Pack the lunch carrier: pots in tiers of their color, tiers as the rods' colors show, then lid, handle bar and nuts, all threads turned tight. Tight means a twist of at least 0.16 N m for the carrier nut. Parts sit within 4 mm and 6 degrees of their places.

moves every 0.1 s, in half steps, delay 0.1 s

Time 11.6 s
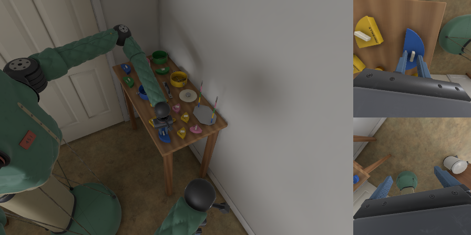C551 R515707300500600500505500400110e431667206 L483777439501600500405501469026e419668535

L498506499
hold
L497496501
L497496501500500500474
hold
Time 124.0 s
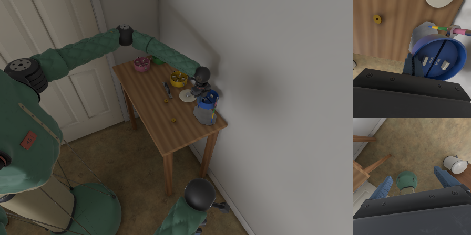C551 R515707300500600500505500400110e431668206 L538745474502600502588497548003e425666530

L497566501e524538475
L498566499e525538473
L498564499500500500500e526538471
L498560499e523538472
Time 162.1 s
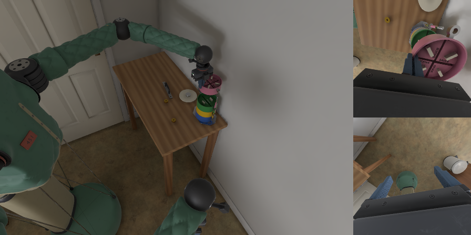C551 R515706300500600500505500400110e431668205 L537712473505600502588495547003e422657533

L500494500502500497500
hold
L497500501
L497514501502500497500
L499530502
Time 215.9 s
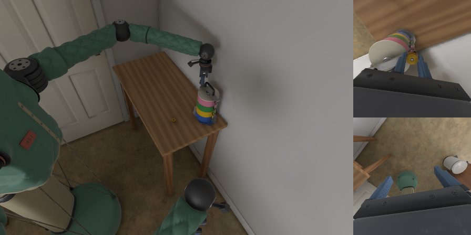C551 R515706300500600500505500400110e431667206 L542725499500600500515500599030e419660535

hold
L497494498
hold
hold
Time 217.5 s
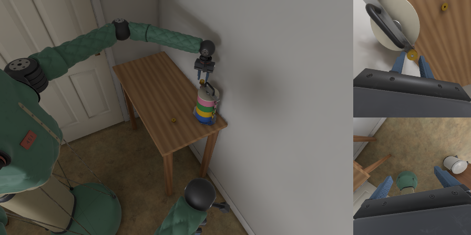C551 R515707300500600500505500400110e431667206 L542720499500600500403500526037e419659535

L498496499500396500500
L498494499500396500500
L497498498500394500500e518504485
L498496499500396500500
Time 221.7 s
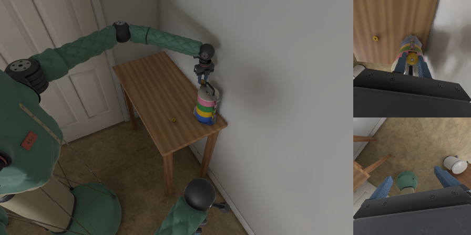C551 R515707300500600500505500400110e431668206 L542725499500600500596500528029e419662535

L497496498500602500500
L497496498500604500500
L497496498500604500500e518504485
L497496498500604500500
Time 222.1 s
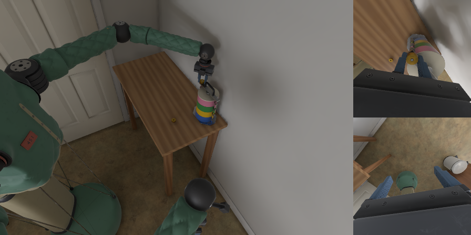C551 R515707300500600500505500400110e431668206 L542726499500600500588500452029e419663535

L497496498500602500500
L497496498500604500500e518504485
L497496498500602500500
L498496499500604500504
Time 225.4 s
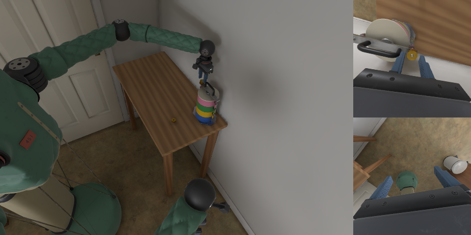C551 R515707300500600500505500400110e431667206 L542721499500600500440500580038e419660535

L498494499500392500500e518506485
L497496498500392500500
L497496498500392500500e521500484
L496498500500390500500
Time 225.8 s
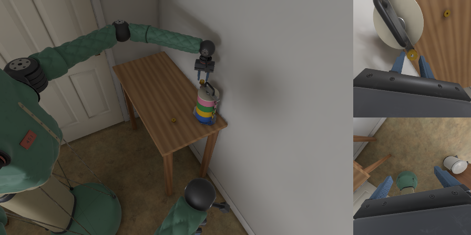C551 R515707300500600500505500400110e431667206 L542721499500600500401500511038e419661535

L498494499500388500500
L498496499500388500500
L498498499500390500500e518504485
L498496499500390500500
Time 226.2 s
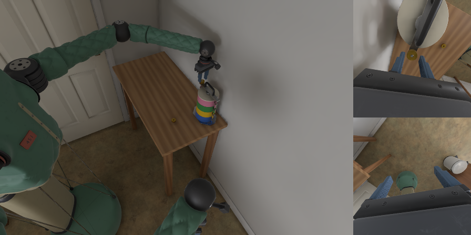C551 R515707300500600500505500400110e431667206 L542721499500600500426500433038e419661535

L497494498500390500500
L497496498500392500500e518504485
L496496500500392500500
L498496499500390500500
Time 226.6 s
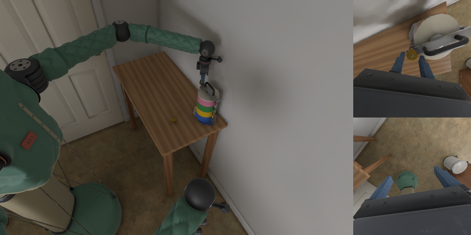C551 R515707300500600500505500400110e431668206 L542721499500600500500500400038e419661535

L498498499500392500500e522508483
L498496499500392500500
L497498498498398499500
L497518498500424500500e515512486
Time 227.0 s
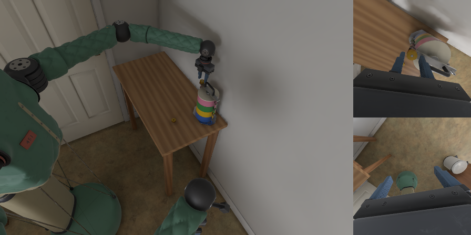C551 R515707300500600500505500400110e431667206 L542721499500600500574500432038e419661535

L498530499500450500500
L498520499500474500500
hold
hold
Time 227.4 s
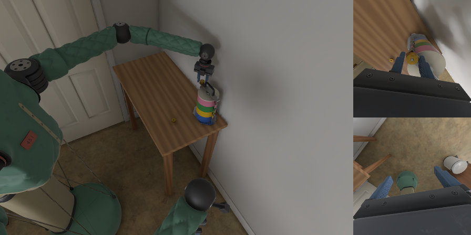C551 R515707300500600500505500400110e431668206 L542726499500600500592500460038e419663535

L497496498501502498484
hold
L498496499500500500500
hold
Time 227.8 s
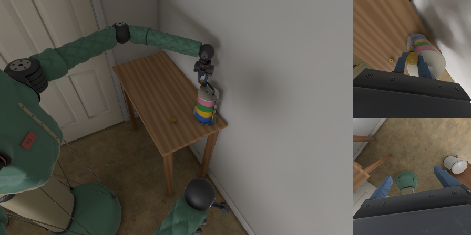C551 R515706300500600500505500400110e431668206 L542726499500600500591500459029e419663535

hold
hold
L497496501500544500500
L497496501500590500500e518504485
L497496501500604500500
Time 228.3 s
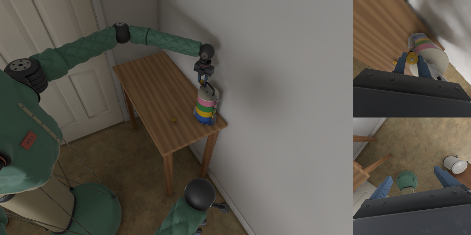C551 R515707300500600500505500400110e431668206 L542726499500600500580500440029e419664535

L498496499500608500500
L498496499500608500500e522504483
L498496499500608500500
L497496501501606498500e520498486
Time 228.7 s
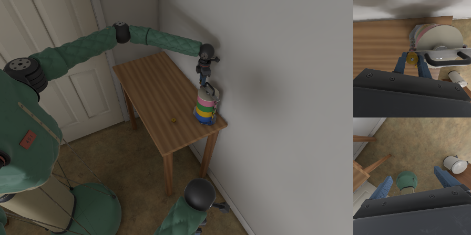C551 R515706300500600500505500400110e431667206 L542726499500600500511500401029e419663535

L497496501501606498500
L497496501502604501500
L498496499502604501500e519504483
L498496499501606498500
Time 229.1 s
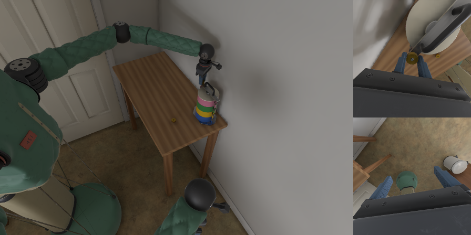C551 R515707300500600500505500400110e431667206 L542726499500600500435500424029e419663535

L498496499501606498500
L497496501500608500500e518502485
L498496499500604500500
L498496499501606498500
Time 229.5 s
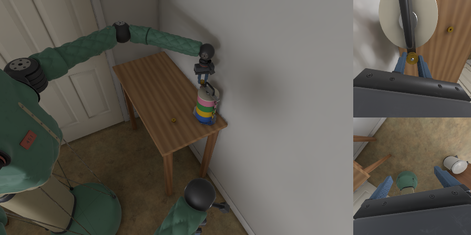C551 R515707300500600500505500400110e431667206 L542726499500600500400500494029e419663535

L497496498500474500500e518506485
hold
hold
hold
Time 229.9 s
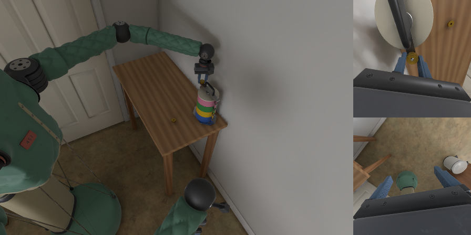C551 R515707300500600500505500400110e431667206 L542726499500600500400500493029e419662535

hold
L497496498500514500500
L497496498500528500500
L497496498500532500500
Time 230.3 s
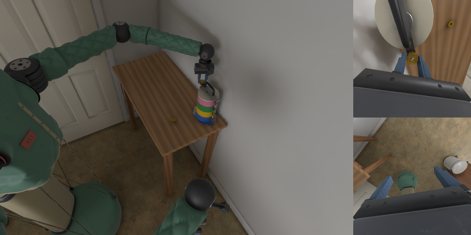C551 R515707300500600500505500400110e431667206 L542726499500600500400500499029e419662535

L497496498500534500500
L498496499500534500500
L498496499500532500504
L498496499500518500500
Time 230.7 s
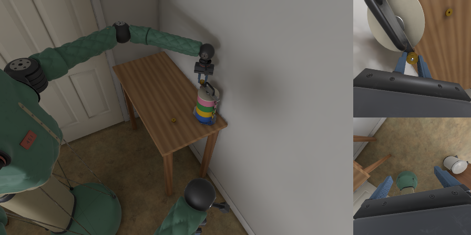C551 R515707300500600500505500400110e431667206 L542726499500600500403500524028e419663535

L497498498500506500504
hold
hold
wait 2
L497496498500512500500e518500485
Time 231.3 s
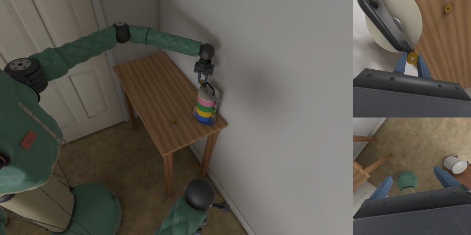C551 R515707300500600500505500400110e431667206 L542726499500600500404500529028e419663535

L498496499500526500500
L498496499500530500500
L497496498500528500500
L497496498500518500500
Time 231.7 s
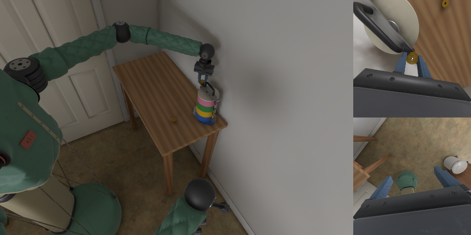C551 R515707300500600500505500400110e431667206 L542726499500600500410500543028e419662535

hold
hold
L498496499500502500510
L498496499500502500505
hold
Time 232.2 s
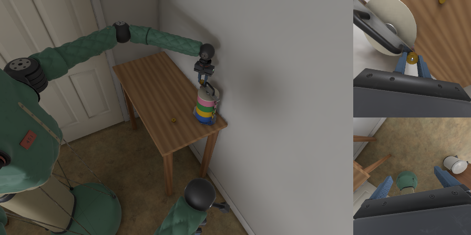C551 R515707300500600500505500400110e431667206 L542726499500600500413500549028e419663535

hold
L497496498
L497484498
L496468500
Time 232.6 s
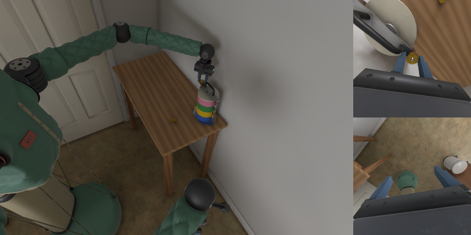C551 R515707300500600500505500400110e431667206 L542726499500600500413500550033e419663535

L494450499
L488442497500498500500e515480490
L461454491500488500500e492484507
L430470485500478500518e468496523
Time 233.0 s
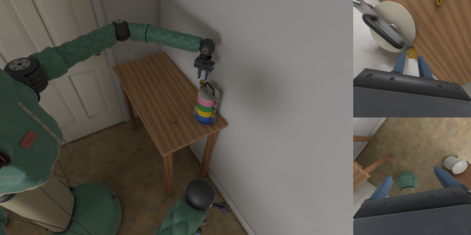C551 R515707300500600500505500400110e431667206 L541717499500600500413500549033e418659536

L406486475500466500500e457502531
L393494466500454500500e449506533
Re514502512 L392498451499450502500e453506529
L403500437499452502500e466504519
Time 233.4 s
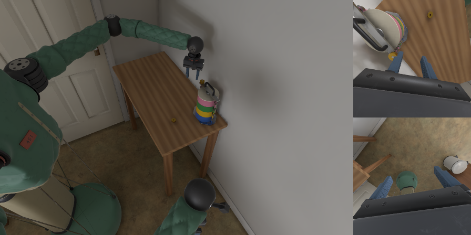C551 R515706300500600500505500400110e431667205 L523713494500600500403500526051e405658545

L420502426499456502500e490506506
L442510425499460502500
L458540432499458502500
L468572444499456502500
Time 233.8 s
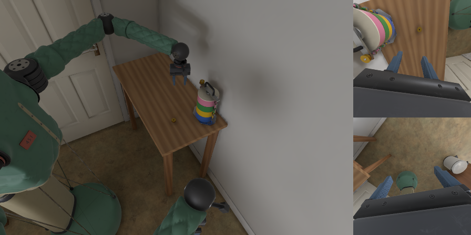C551 R515706300500600500505500400110e431667206 L505715480500600500400500492051e398658549

L475596460499454502500
L480610470500452500500e522540485
L486616480500450500500e523542484
L489612487498452499500e521544484
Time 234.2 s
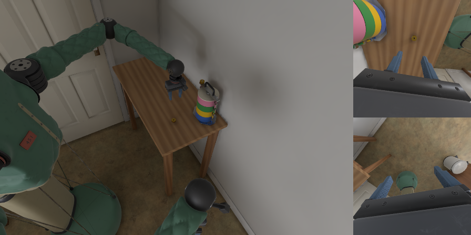C551 R515707300500600500505500400110e431667206 L500735470499600500409500458051e400665548

L492614491498452499500e522548483
L495610493500454500500e523548481
L496596495500462500500e524546479
L497578498501474498500e523534481
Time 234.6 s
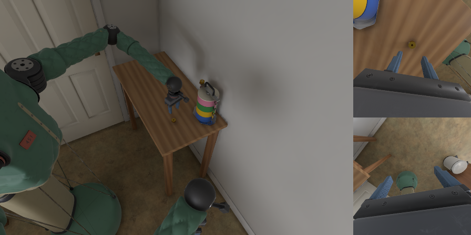C551 R515706300500600500505500400110e431667206 L498760468499600499430499428051e402674545

L498550499501486498500e518526485
L497528498
L498510499
hold
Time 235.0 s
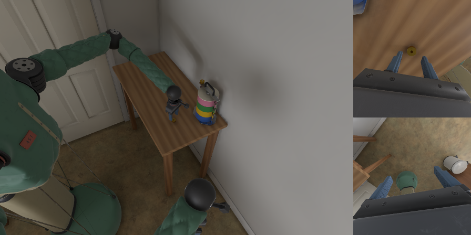C551 R515707300500600500505500400110e431667206 L498774468500600500440500420051e403680544

hold
hold
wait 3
L500498500
hold
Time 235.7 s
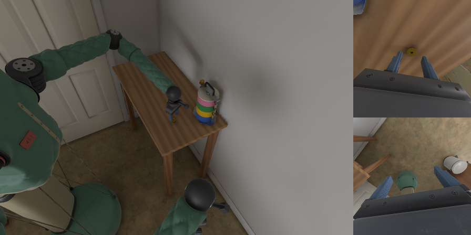C551 R515707300500600500505500400110e431667206 L498774468500600500440500420051e403680543

hold
hold
L496506500
L496518500
L496532500
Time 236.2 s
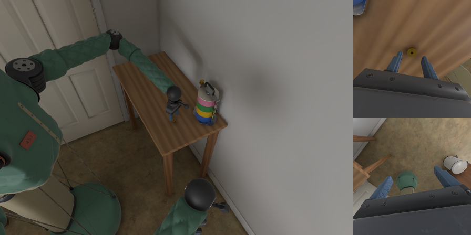C551 R515707300500600500505500400110e431667206 L498775468500600500440500420051e403680543

L498540499
L498532499
L497520501
L497508501
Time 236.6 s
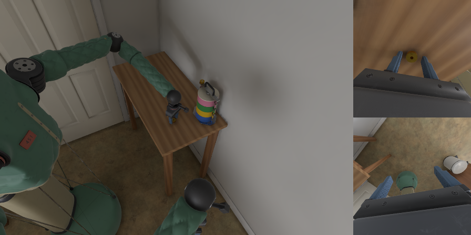C551 R515707300500600500505500400110e431667206 L498783468500600500440499420051e404684542

L498500499
hold
L498496499500502500460
L498496499500502500460
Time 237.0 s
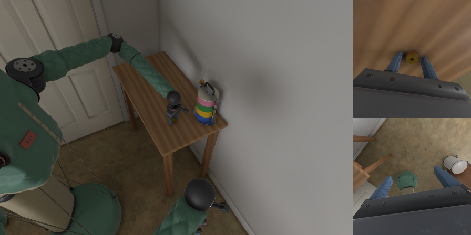C551 R515707300500600500505500400110e431667206 L498784468500600500440500420051e404684542

L498496499500500500460
L498496499500500500473
hold
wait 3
L498482499
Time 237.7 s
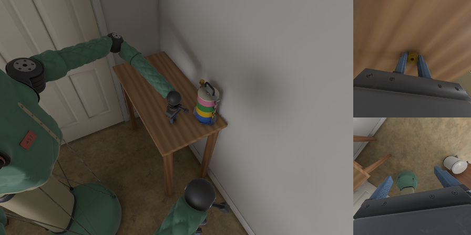C551 R515707300500600500505500400110e431667206 L498784468500600500440499420027e404684542

L498464499501498498500
L498434499501488498500e506476501
L500410500500476500500e504466505
L504388500500462500500
